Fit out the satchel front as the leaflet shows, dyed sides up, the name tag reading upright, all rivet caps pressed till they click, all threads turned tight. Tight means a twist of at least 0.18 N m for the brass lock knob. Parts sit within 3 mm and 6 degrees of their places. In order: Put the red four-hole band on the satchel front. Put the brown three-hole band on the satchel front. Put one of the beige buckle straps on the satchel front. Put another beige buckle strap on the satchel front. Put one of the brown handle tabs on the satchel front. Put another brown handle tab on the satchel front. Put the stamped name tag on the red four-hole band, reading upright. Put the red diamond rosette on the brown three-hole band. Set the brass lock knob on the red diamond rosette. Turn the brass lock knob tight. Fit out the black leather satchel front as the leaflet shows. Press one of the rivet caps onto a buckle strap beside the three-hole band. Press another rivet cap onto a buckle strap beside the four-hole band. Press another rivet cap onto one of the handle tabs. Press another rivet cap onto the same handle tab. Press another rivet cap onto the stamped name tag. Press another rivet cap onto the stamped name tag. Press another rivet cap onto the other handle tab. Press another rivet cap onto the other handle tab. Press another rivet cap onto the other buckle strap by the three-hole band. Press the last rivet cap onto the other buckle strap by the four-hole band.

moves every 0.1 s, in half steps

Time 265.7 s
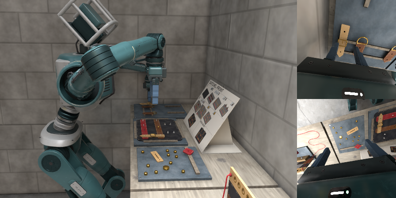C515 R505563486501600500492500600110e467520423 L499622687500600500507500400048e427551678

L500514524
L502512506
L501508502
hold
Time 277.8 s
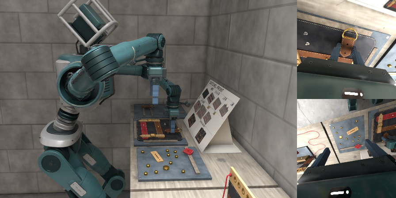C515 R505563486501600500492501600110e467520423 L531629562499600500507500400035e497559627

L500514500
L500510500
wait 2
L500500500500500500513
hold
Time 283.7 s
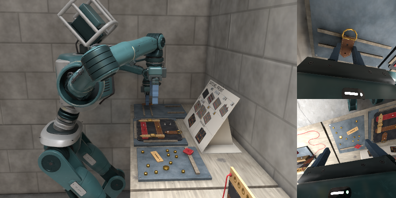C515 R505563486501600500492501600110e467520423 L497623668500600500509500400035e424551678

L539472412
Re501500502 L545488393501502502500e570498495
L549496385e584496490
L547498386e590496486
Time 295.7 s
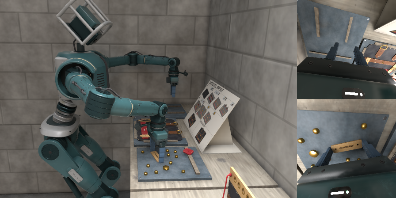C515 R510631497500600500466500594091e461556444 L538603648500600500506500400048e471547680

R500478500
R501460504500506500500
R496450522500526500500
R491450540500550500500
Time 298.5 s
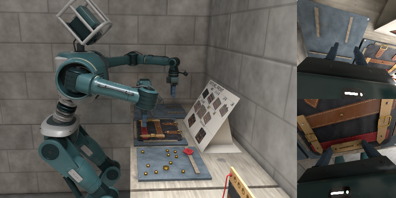C515 R494623574500600500509500400091e498566500 L538603648500600500506500400048e471547680

R500514503
R501508502
hold
R500502500
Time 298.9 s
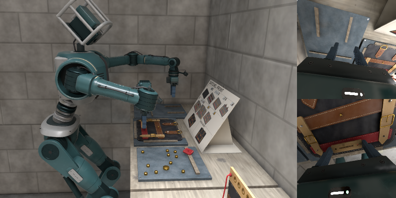C515 R494625574500600500508500400091e498567500 L538603647500600500506500400048e471547680

hold
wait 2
R502502496
R503504493
R503508493
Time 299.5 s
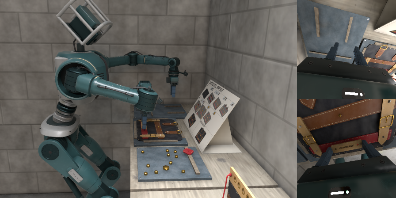C515 R494625574500600500508500400091e498567499 L538603647500600500506500400048e471547680

R502508496
R500510497
R500510500
R500512500
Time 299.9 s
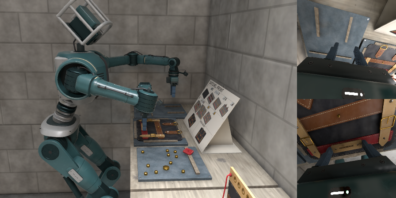C515 R494627573500600500508500400091e497568499 L538603647500600500506500400048e471547680

R500514500
hold
hold
R500502500500500500513
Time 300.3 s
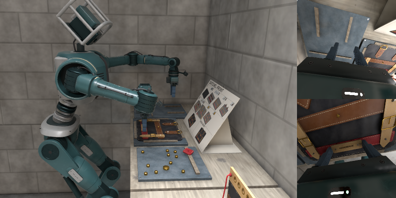C515 R494629573500600500508500400092e497569499 L538603648500600500506500400048e471547680

hold
hold
hold
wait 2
R500480500
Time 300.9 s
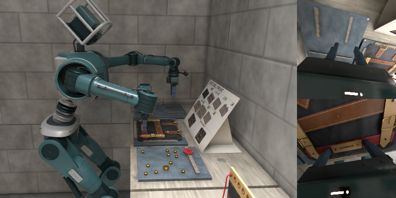C515 R494629573500600500508500400104e497569499 L538603647500600500506500400048e471547680

R504460495500498500500
R524456468500488500500
R548464440500476500460
R565480418501468502460
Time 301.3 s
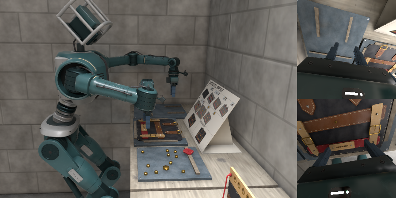C515 R499621567500600500516500401099e497564492 L538603648500600500506500400048e471547680

R571492406500464500460
R573500402500462500468
R574500404502460499500
R576500403502460499500
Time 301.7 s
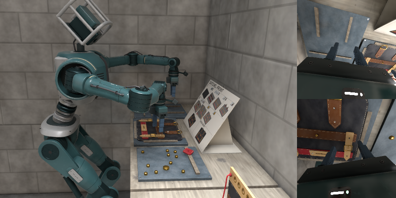C515 R514620546500600500543500410063e491561476 L538603647500600500506500400048e471547680

R578500402499460498500
R576500403499460498500e476480458
R574500404499460498500e479484466
R573500402500460497500
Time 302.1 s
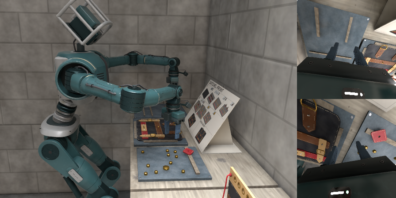C515 R530620525500600500567500426058e485558466 L538603648500600500506500400048e471547680

R573500405500462500500
R564502416499466498500
R550504436499472498500
R530510459499484498500
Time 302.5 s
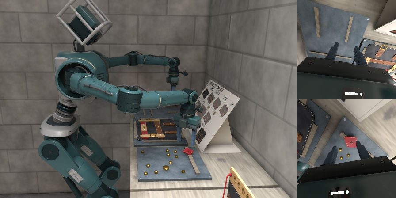C515 R543620507500600500583500444058e483558464 L538603648500600500506500400048e471547680

R515514482499492498500
R505512497
R500508500
hold
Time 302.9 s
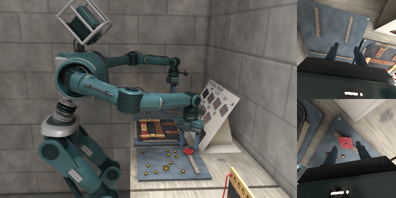C515 R545622505501600500585499447058e483559464 L538603648500600500506500400048e471547680

hold
hold
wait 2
R501512502
R501526502
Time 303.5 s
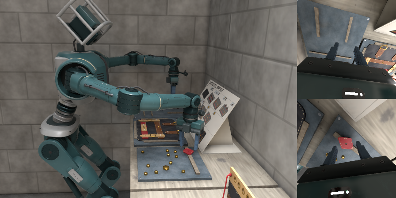C515 R545624505501600500585499447058e483559464 L538603647500600500506500400048e471547680

R500530503
R500524503
R500514500
hold
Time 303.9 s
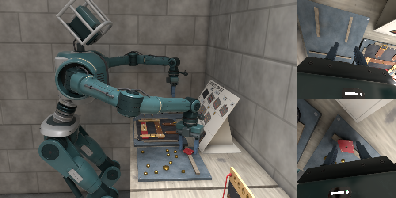C515 R545629506501600500585499447058e484561465 L538603647500600500506500400048e471547680

hold
hold
R500500500500500500473
hold
hold
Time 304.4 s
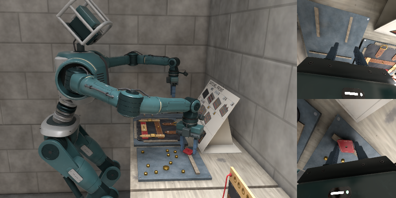C515 R545629505501600500585499447044e484561465 L538603647500600500506500400048e471547680

hold
hold
hold
R501496502
R500478503
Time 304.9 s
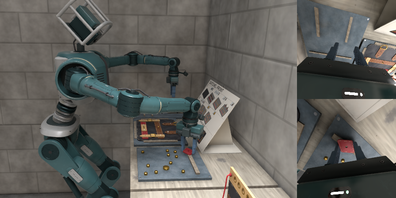C515 R545628505501600500585499447041e484561465 L538603647500600500506500400048e471547680

R497458510
R481456540
R465466576
R453482601
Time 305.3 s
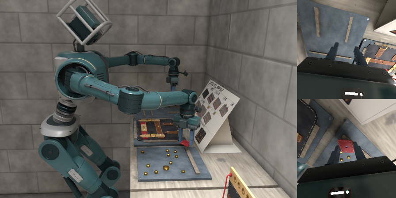C515 R542621514501600500585499447041e485558466 L538603647500600500506500400048e471547680

R449492612501500502500
R447500615e530498547
R447502615
R447500615
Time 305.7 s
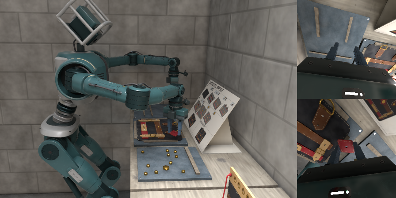C515 R531620538501600500585499447041e491558475 L538603648500600500506500400048e471547680

R444500615
R445500617
R449502612
R452506599
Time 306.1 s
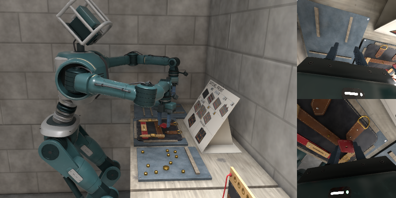C515 R520620563501600500585499447041e497560491 L538603647500600500506500400048e471547680

R461512581
R478516549500500500500
R490520521
R498516504
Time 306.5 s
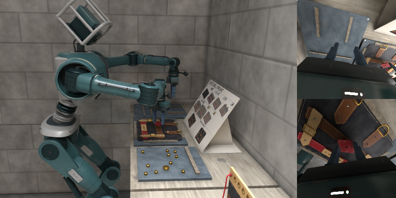C515 R514623574501600500585499447041e499562502 L538603648500600500506500400048e471547680

R500510500
hold
hold
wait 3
R500504500
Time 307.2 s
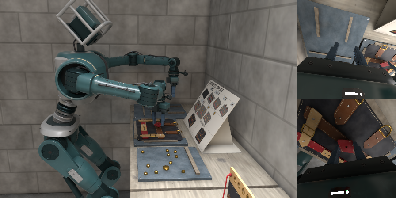C515 R514624574501600500585499447041e499563502 L538603647500600500506500400048e471547680

R500510500500498500500
R498512501
R500512500
R500514500
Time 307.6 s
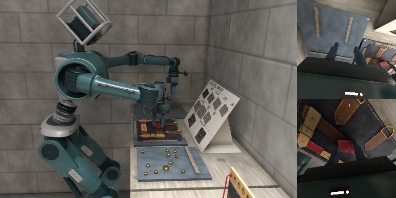C515 R514626575501600500585499448041e499564502 L538603648500600500506500400048e471547680

R500516500
R500512500
hold
hold
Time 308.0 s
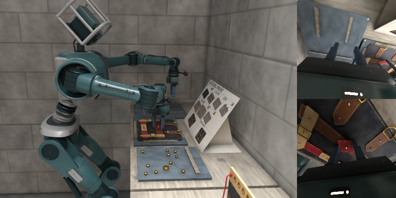C515 R514629575501600500585499448041e499565502 L538603648500600500506500400048e471547680

R500500500500500500513
hold
hold
hold
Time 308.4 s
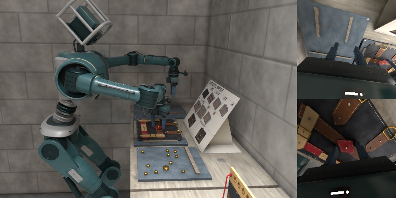C515 R514629574501600500585499448054e499565502 L538603647500600500506500400048e471547680

hold
hold
R500478500
R499458491500496500500
R502454457500480500500
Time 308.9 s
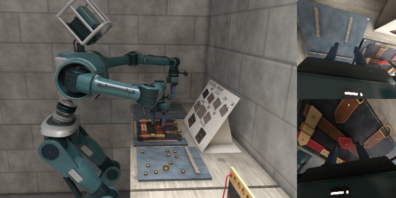C515 R514623573501600500587499451054e499563501 L538603648500600500506500400048e471547680

R506466418500464500487
R507482388500452500500
R508492375500446500500
R507500373498444501500
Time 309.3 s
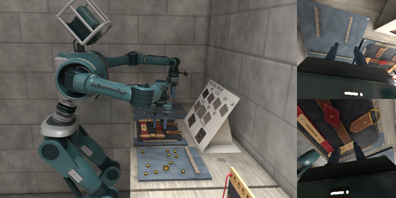C515 R515619549501600500599499484041e494559481 L538603647500600500506500400048e471547680

R507502373498444501500
R505502372500444500500
R505500372500444500500e431480409
R507500373498444501500
